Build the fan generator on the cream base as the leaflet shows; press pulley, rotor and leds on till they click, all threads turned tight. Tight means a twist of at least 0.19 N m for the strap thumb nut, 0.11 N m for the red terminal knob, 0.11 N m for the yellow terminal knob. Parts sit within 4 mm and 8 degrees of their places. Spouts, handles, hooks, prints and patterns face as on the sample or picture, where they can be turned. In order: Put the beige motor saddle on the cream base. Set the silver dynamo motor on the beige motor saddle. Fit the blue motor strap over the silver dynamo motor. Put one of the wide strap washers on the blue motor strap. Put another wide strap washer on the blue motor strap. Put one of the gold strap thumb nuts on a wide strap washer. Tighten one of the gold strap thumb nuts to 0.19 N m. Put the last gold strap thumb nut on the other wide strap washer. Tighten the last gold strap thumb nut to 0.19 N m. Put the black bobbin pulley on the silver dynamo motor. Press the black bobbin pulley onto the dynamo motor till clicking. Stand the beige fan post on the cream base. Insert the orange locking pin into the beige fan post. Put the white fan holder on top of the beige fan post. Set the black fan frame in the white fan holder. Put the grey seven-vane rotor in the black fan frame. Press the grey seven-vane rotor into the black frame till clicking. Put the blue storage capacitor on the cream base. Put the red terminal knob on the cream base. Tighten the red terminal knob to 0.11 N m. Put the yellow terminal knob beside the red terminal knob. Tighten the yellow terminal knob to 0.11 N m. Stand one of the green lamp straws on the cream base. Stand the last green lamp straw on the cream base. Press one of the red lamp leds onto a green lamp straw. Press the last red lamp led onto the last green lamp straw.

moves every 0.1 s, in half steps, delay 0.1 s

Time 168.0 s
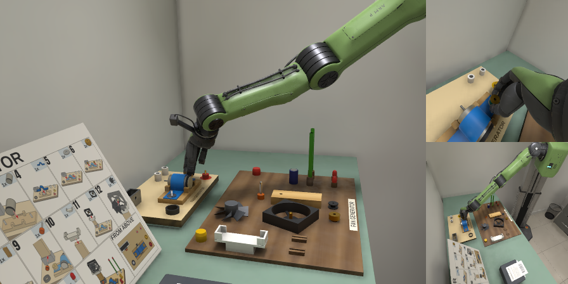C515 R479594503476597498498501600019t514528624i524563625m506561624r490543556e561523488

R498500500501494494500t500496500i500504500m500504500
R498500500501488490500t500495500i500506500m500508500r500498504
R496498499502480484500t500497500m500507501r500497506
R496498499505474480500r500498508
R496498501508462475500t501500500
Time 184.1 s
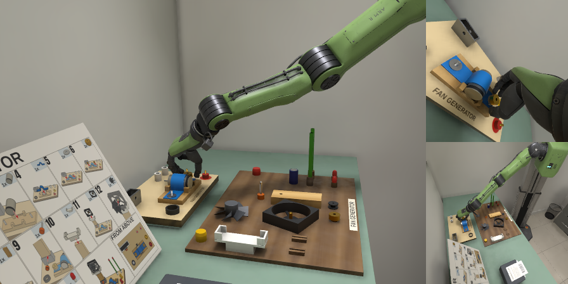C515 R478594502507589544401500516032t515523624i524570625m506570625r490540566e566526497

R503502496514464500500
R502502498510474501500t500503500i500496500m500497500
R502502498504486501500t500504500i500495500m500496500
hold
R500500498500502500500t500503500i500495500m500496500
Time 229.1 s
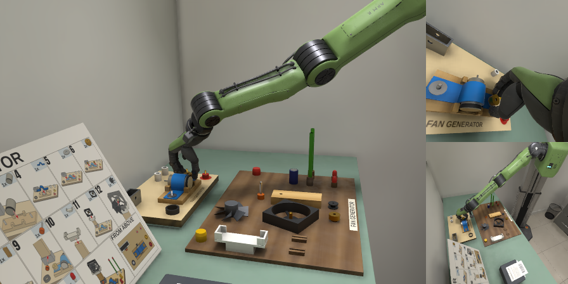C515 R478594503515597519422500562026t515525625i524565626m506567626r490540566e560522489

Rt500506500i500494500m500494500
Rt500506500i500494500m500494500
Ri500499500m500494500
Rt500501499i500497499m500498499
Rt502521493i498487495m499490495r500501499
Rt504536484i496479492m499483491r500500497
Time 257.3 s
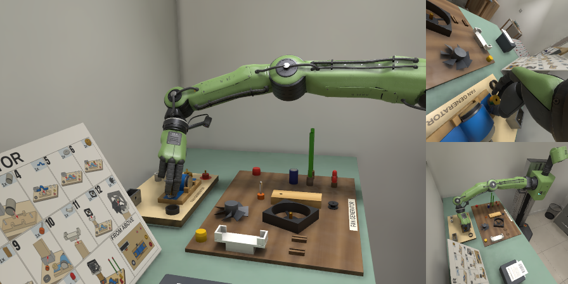C515 R469593475479598497504497400024t515526624i524565626m507565626r490544555e544530493

Rr500497507
Rr500498506
Rr500500505
Rr500500503
Rr500500502
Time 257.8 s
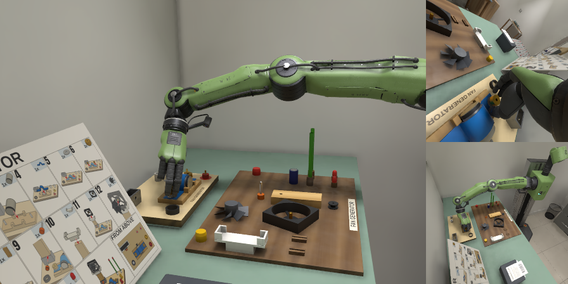C515 R469593475479598497504497400032t515523624i524570625m507570625r490540565e544530493

hold
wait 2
R500500498503492505500
R502500498505482511500
R504500501502472516500
R504502503497466522500
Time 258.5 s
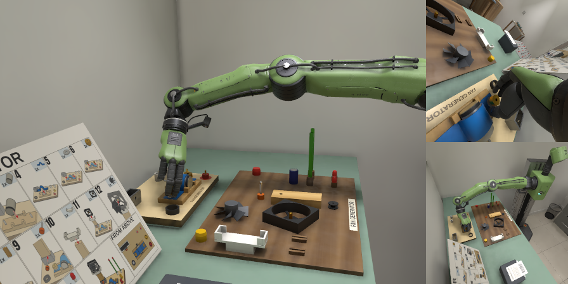C515 R469593475475597496513500401032t515523624i524570625m507570625r490540566e544530493

R503502505495466523500
R506502503493466523500
R504500503493472521500
R504500503494480517500t500504500i500497500m500495500
R502500502497490510500t500505500i500496500
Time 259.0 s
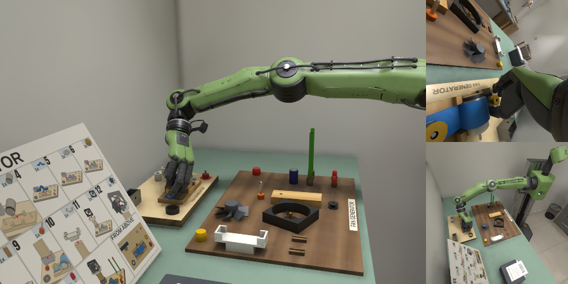C515 R470593475458589481541500409031t515524624i524570625m507569626r490540566e545532496

Rm500495500
Rt500504500i500496500m500494500
R500500498500502498500t500504500i500496500m500494500
R500498498503508492500t500504500i500496500m500499499
R498498498506514489500t500499500i499496500m500500499
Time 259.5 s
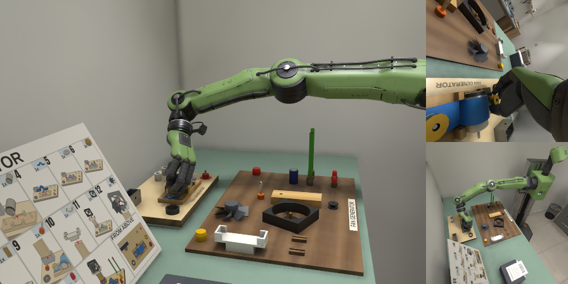C515 R470593475458588481541500409020t515528625i524564625m507563626r490540566e545532496

R498498498506522483500i499498500
R497498495507530477500t501510498i499497499m499493498r500500499
R494498497506542471500t502518495i499493498m499490497r500500497
R494498497505552466500t502516496
R494498497503558466500t502517495i499492497m500492497r500500497
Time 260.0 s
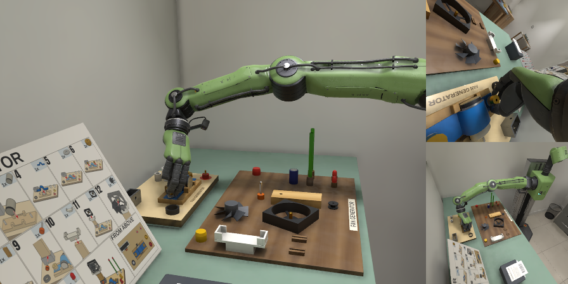C515 R469593475473596495515500401016t514530624i524563625m506561625r490540564e544530493

R494498497499562465500r500500497
R494498499495562467500
R494500501493564467500r500500497
R496500501488564468500
R495500503484562468500t504517495r500501497
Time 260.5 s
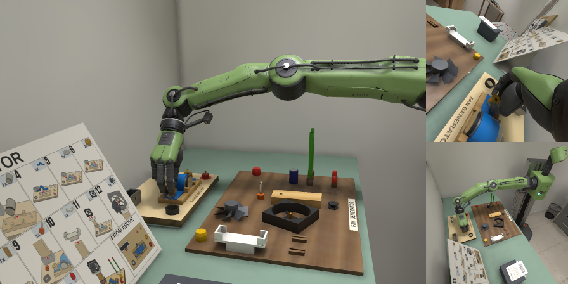C515 R469593475505600497456500410016t513530624i524562625m506560625r490540559e544530492

R497500506478562469500t504518494
R497502506474558470500t505520493i498491497m499491496r500501498
R499502506471552474500t505523492i498490497m499490496r500501498
R499502504473542476500i498489496r500501499
R499502504478532483500r500501499
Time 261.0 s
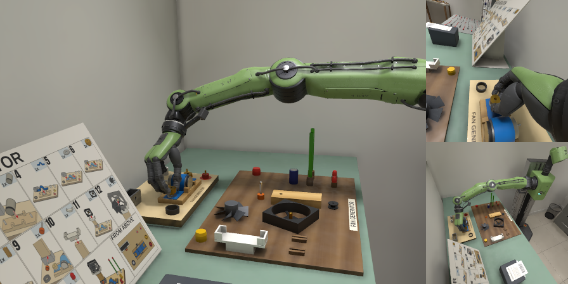C515 R469593476522592469419500442015t514531624i524563625m505560624r490542556e545533497

R500502502482524487500t504521492i498490496m500492497
R502502500489514492500t505523491i498489496m500491497r500501500
Rt504521493i498490497m500493498
Rt504523491i498489496m500491497
hold
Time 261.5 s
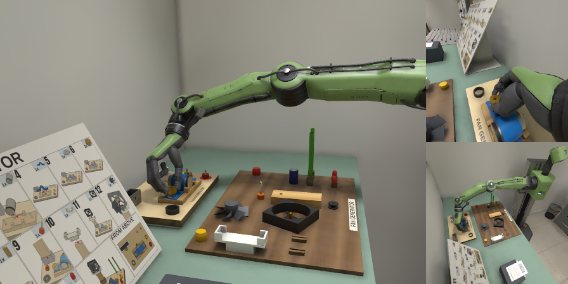C515 R469593476524588458413500451015t514531624i524562625m505559624r490543556e546535499

Rt503518494i499491497m500493498
R502500500t501506498i500497499m500498499
R502500500502498500500t500499500i500501500m500501500
R502500500t500498500i500502500m500502500
R500500500502498502500t500497500i500503500m500503500
R500500498507492505500t500496500i500504500m500504500
R501498496513484508500t501494500i500506500m500508501r500498504
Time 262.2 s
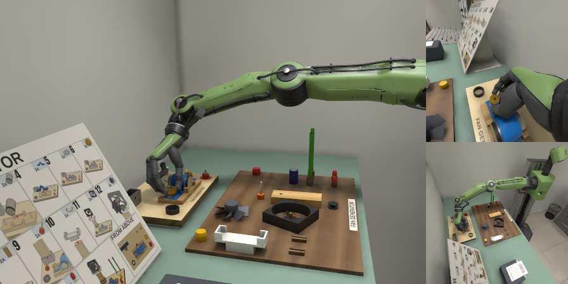C515 R469593476523589461414500449022t514527624i524566625m505563624r490543556e546535498

R501496494518476513500t501496500i500504500m501507501r500499505
R501496494522468517500r500499505
R503496492525456524500r500499505
R505496493526444528500r500499505
R505498493524438532500r500499504
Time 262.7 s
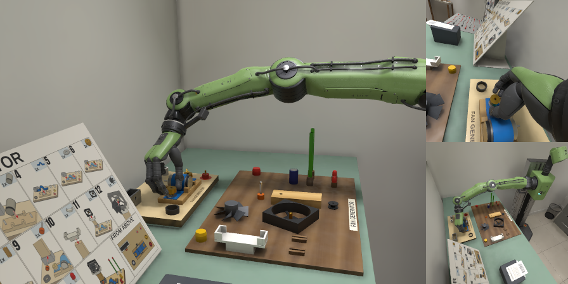C515 R469593476515598487436500423032t515523624i524570625m506570625r490541564e544531494

R507498495522434533500
R506500497515432534500
R506500497511434534500
R508500499507436533500
R508500501503436535500
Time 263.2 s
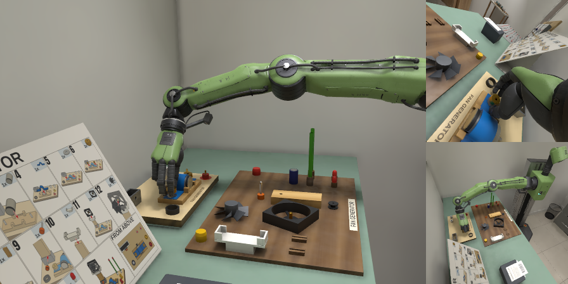C515 R469593475487599501489500401032t515523624i524570625m506570625r490540566e544530492

R508500503499438536500
R508502503495444536500
R506502503494454531500
R506502503492464525500
R504500503493474519500
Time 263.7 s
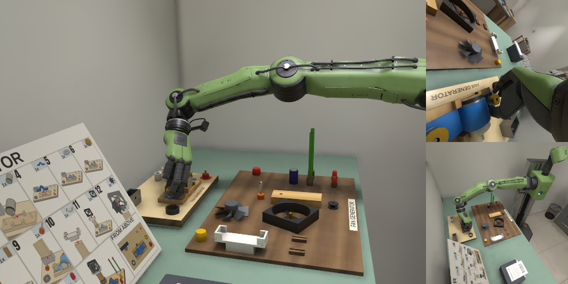C515 R469593475462591486534500406032t515523624i524570625m506570625r490540566e545532495

R504500503494482515500t500503500i500497500m500497500
R502500500497490508500t500504500i500496500m500496500
Rm500496500
Rt500503500i500496500m500496500
R500500500502502498500t500503500i500496500m500496500
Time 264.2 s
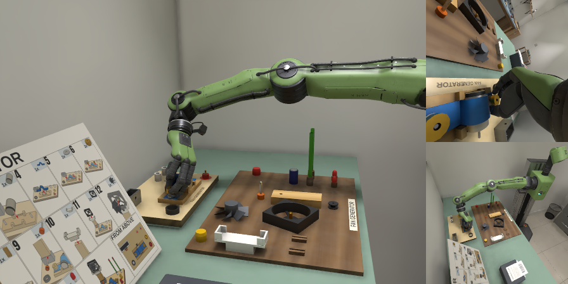C515 R470593475457588480542500409024t515527624i524566625m506565625r490540566e545533497

R498498500503508494500i500496500m500496500
R498498498504514488500t500503500i500496500m500496500
R496498497506522483500t500499500i499500500m500499500
R496498497507530477500t501508498i499496499m500496498r500500499
R494498497506542471500t502518494i498492497m499493496r500500497
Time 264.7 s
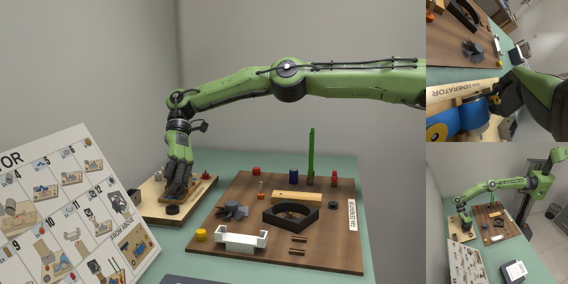C515 R469593475466593490528500404020t515528624i524564625m506563625r490540566e544531494

R494498497505552466500t503523492i498488496m499489495
R494498497503558466500r500500497
R494498497499562465500i498488496r500500497
R494498499495562467500
R494498501493562467500r500500497
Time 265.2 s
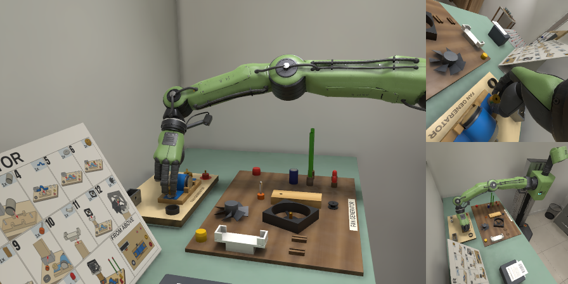C515 R469593475496600500472499404016t515531623i523563625m506561624r490541561e544530492

R495498503488564468500t502514496i499492498m500495499
R495500503484564468500t501514496r500501497
R495500505478562469500
R497500508476558470500r500501498
R497502508473552474500
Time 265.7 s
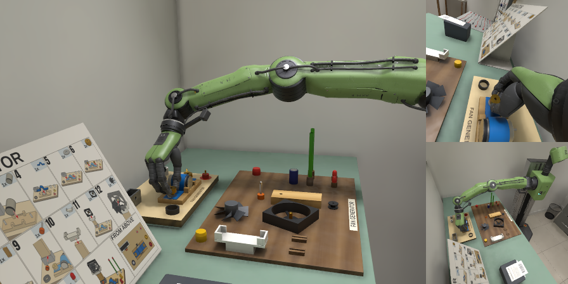C515 R469593476518597482430500429016t514531624i524563626m506561624r490542557e544532494

R497502506475544478500r500501499
R499502506476534483500
R499502504482524487500r500501499
R500502502489512492500
hold
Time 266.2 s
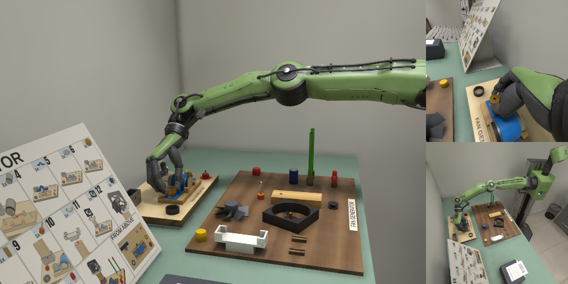C515 R469593476523588459413500451016t514530624i524562626m506561624r490543556e546535499

hold
Rt501511497i499494498m500497499
R500500500502498500500t500504499i500498499m500499499
Rt500499500i500501500m500501500
R500500500502498500500t500498500i500502500m500502500
R500498498505492505500t500497500i500503500m500503500
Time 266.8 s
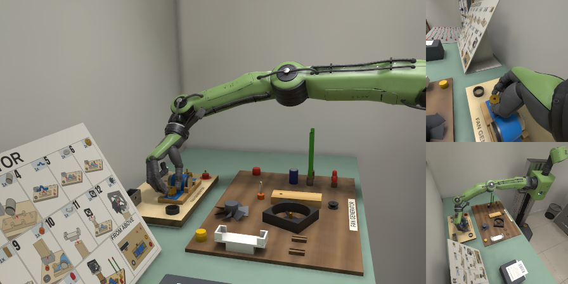C515 R469593476523589461414500450020t514528624i524565626m506562624r490543556e546535499

R501498496511486508500t500496500i500504500m500504500
R501498494516476512500t501496500i500506500m500507501r500498504
R503496492522468517500r500497506
R503496492525456524500i500502500r500497507
R503498492526446528500t500499501r500499506
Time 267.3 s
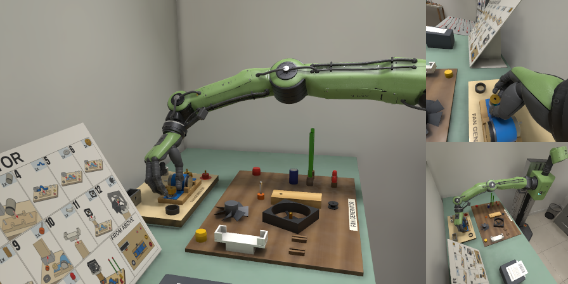C515 R469593476518596480428499431031t515524624i524571626m506569625r490540561e545532495

R505498493526438532500
R507498495522434533500r500501503
R508498497515432534500
R508500497511432534500
R506500499507434535500
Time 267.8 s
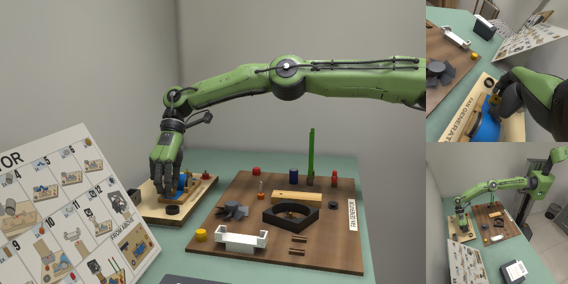C515 R469593475493600501478500402031t515523625i524570626m506570625r490540566e544530492

R508500501503438535500
R508500503499440534500
R508500503495444534500
R506502503494454531500
R506502503492464527500
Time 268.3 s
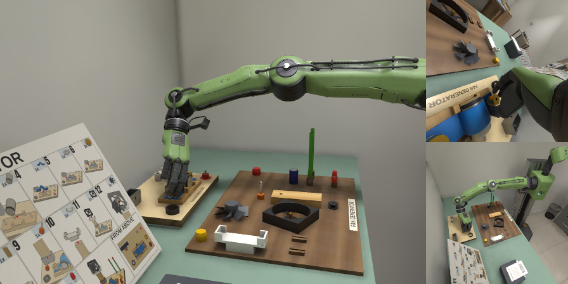C515 R469593475465593489529500404031t515524625i524570626m506570625r490540566e545531495

R504502503493474521500
R504502503494482515500t500506500i500495500m501496500
R502500500497490508500i500494500
Rt500506500i500494500m500495500
Rt500506500i500494500m500495500
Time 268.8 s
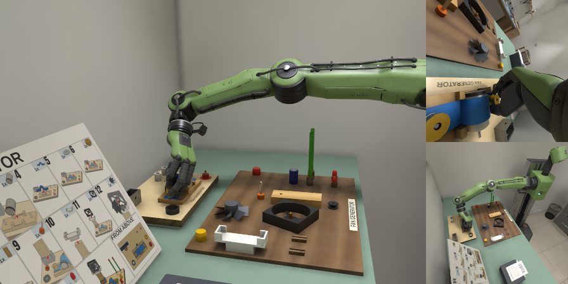C515 R470593475456588480542500409021t515529625i524564626m506565625r490540566e545533497

R500500500502502498500t500501499i500494499m500495500
R500498500503508494500t500500499i499499499m500495500
R498498498504514488500t501508498i499495499m500498499
R496498497506522483500t502518495i498492497m499495497r500500497
R496498497507530477500t503526491i498487496m499491495
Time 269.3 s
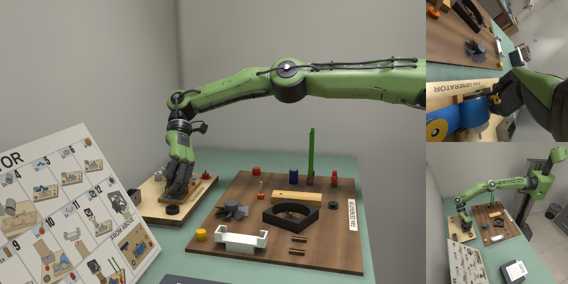C515 R469593475462591486534500406018t515530624i524563626m506563625r490541566e545532495

R494498497508542471500t503527490i498486495m499489495r500500497
R495498495507552467500t503525491r500500497
R494498497503558466500r500500497
R494498497499562465500r500500497
R494498499495564467500r500500497
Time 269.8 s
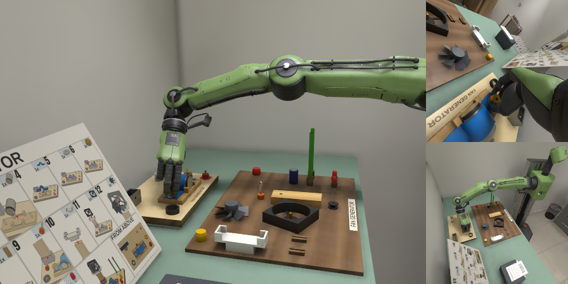C515 R469593475488599501489500401014t513532624i525562625m505562624r490541560e544530492

R494498501491564466500
R494498501488564468500t506524491r500501497
R494498503484562469500
R495500505480562469500
R495500505476560470500i496486495m500492497r500501499
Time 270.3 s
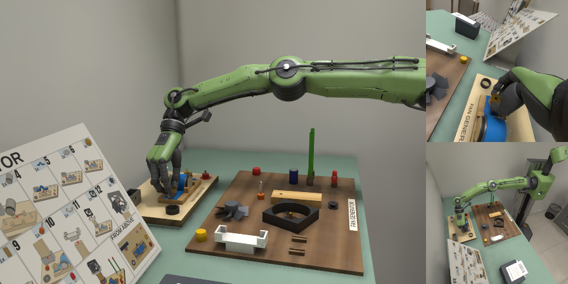C515 R469593476515598488437500422014t514532624i526562626m505560624r490542557e544531493

R497500506473552474500
R497500506473544478500
R497502506476532483500
R497500504482524487500m500494499r500501500e506512515
R500500502489514494500
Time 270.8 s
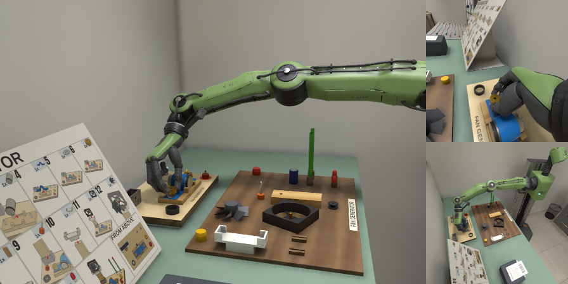C515 R469593476524589462414501449014t516531624i525563626m505559623r490543556e546535498

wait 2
R500500498500500500500
Rt501519494i498489496m501497499
R500500500t500507499i499496499m500499500
Rt500499500i500501500m500501500
R500500500502498502500t500498500i500502500m500502501
R502500500502496502500t500498499i500504499m500504500
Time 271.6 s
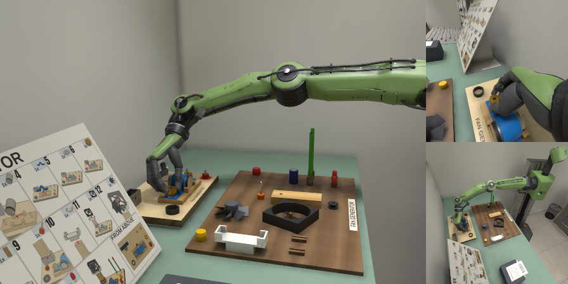C515 R468593476523589460413500451019t516528625i525564626m505560623r490543556e546535499

R502500498507492505500t500497499i500504499m500505500
R501498496511486508500t500494499i499507500m500510501r500498504e495490489
R501496492518476513500t499495500i499504500m501508502r500499505
R503498494522468515500t499497500m501504501r500499505
R503496492525456524500t499500500m501501501r500499505
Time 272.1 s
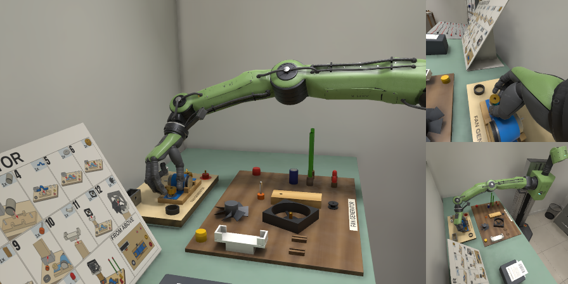C515 R468593476521594475422500437033t515523624i524571625m506570625r490542561e545533496

R505498493526444528500r500499505
R505498493526436532500r500499504
R505498493522434533500
R506498497515434534500
R508498499509434534500
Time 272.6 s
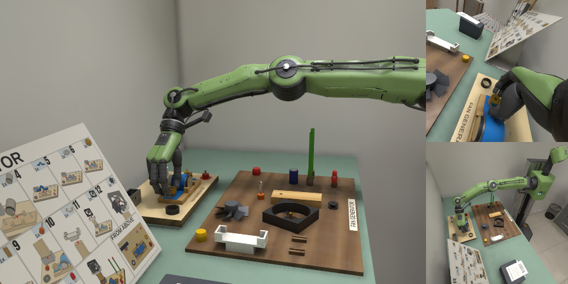C515 R469593475499600500467500406032t515523624i524570625m507570625r490541566e544530492

R508500499505434533500
R508502499503436535500
R506502501499440536500
R506500503495444536500
R507500505494454531500
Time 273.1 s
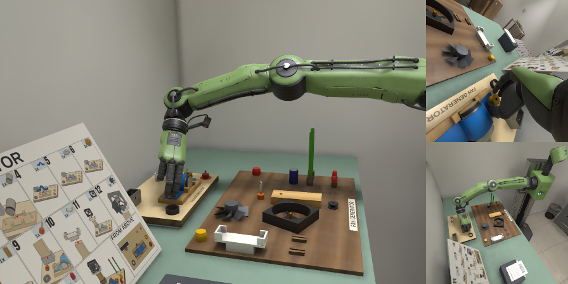C515 R469593475471596495516500401032t515523624i524570625m507570625r490540566e544531494

R505502505494464525500
R504502503493474519500
R504502501494482515500t500503500i500497500m500496500
R502500500497490508500t500504500i500496500m500495500
Ri500496500m500495500
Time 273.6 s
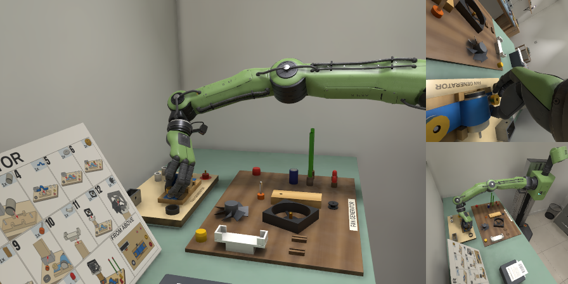C515 R470593475457588480542500409029t515525624i524569625m507568625r490540566e545533497

Rt500503500i500496500m500495500
R500498500500502498500t500503500i500496500m500495500
R498498500503508494500t500503500i500496500m500495500
R498498500504514488500t500503500i500501500m500500499
R498498498506522483500t500504500i500501500m500501499
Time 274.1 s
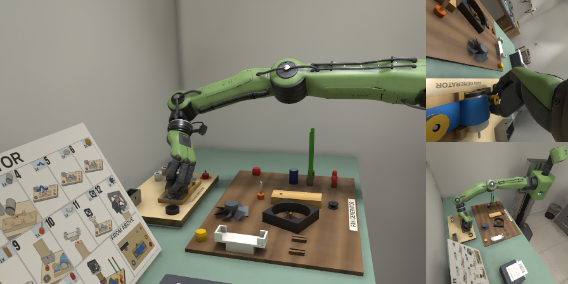C515 R469593475458589482539500408020t515529624i524565626m507563626r490540566e545532496

R496498497507530477500t500503499i499497499m500496498
R495498495508542471500t501511497i499491498m499490497r500500498
R495498495507552467500t503519493i498487496m499486495r500500497
R494498497503558466500t503522492i498487496
R494498499499562465500r500500497
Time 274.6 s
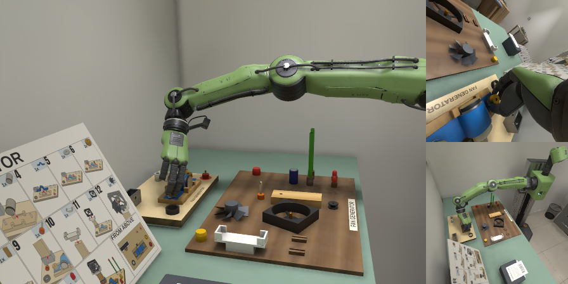C515 R469593475478598499505500400015t514531624i524563625m506560624r490541564e544530492

R496498501495564467500r500500497
R496498501491564466500
R495498503486564468500m500490496r500500497
R495500503484562469500
R497500506480560469500
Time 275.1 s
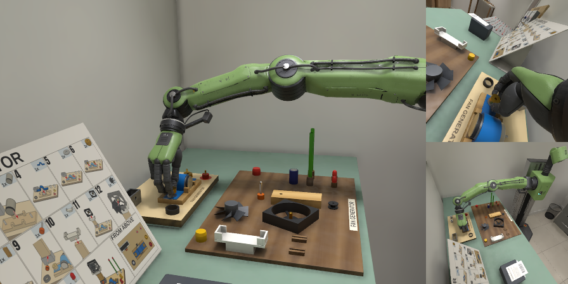C515 R469593476507600495451499413015t514532624i524563625m506560624r490541559e544531493

R497500506476560470500t504522492r500501498
R499502506474552472500
R499502506473544478500
R499502504476532483500m499491497r500501499
R501502504482524487500
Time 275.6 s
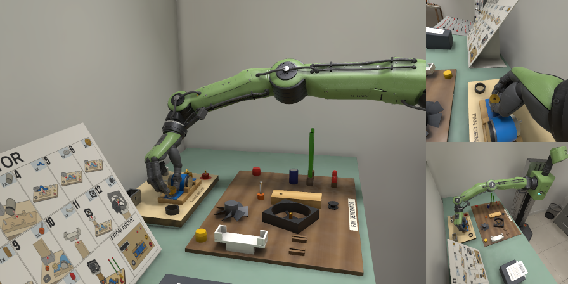C515 R468593476522591465416500446015t514531624i524563625m507559624r490542557e546534498

R500502502491514493500
hold
R502500498500500500500
Rt504523492i498488496m499493498r500501499
hold
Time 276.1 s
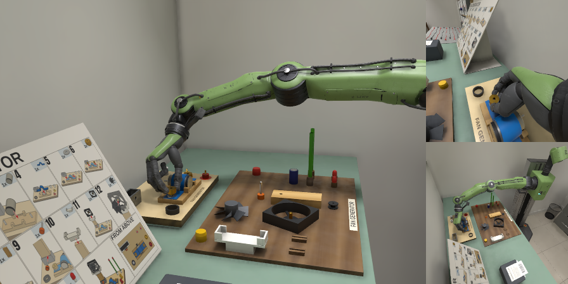C515 R468593476523589460413500450015t515531624i524563625m506559624r490542556e546535499

Rt503517494i498491497m500494498
Rt501506498i499497499m501498499r500499500
Rt500499500i500501500m501500500r500499501
R502500500500498500500t500498500i500502500m500502500
R502500498502498502500t500497500i500503500m500503500
R500500498505492505500t500496500i500504500m500504500
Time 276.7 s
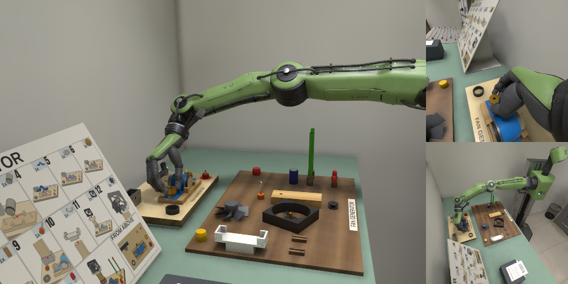C515 R468593476523589461414500450020t514529624i524565625m506562624r490542557e546535499

R501498496511486508500t500495500i500505500m500509501r500499504
R501496494517478510500r500498506
R501496492522468515500m500505501r500498506
R503498492525456524500t501499500r500499505
R505498493526444528500r500500504
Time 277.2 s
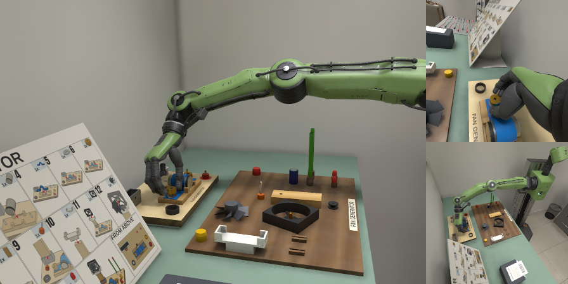C515 R469593476518596480428500431031t514524624i524570625m506570625r490540563e545532495

R505498495524438532500
R505498495522434533500
R507498495515432534500
R506498497511434534500
R508500499507436533500
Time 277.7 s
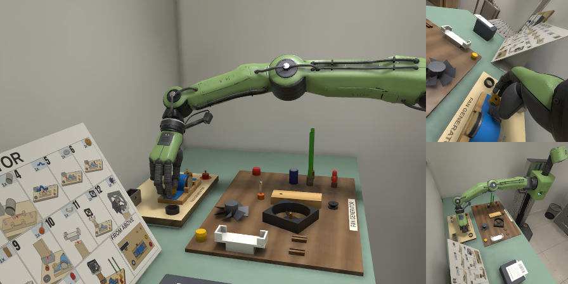C515 R469593475493600501478500402031t515524624i524570625m506570625r490540566e544530492

R508500501503436535500
R508502503499440536500
R508502503495444534500
R508502503494454531500
R504500503492464527500
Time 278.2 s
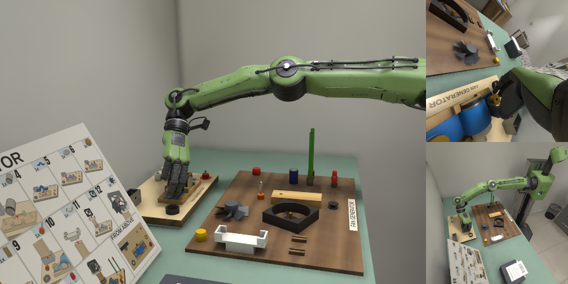C515 R469593475465593489529500404031t515524624i524570625m506570625r490540566e545531495

R504500503493474521500
R504502503496482516500t500503501i500496500m500496500
R502500500497490508500i500495500m500495500
Rt500504500i500495500m500495500
Rt500505500i500495500m500495500
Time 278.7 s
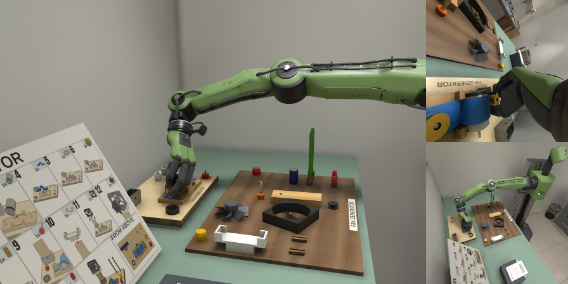C515 R469593475456588480542500409024t515526625i524566625m506566625r490540566e545533497

R500500500502502498500t500505500i500495500m500495500
R500500500503508494500t500504500i500495500m500495500
R498498500504514488500t500501499i500498499m500499499
R498498498506522483500t501510497i499494498m500496498r500500499
R496500497507530477500t502519494i498491497m499492496r500500497
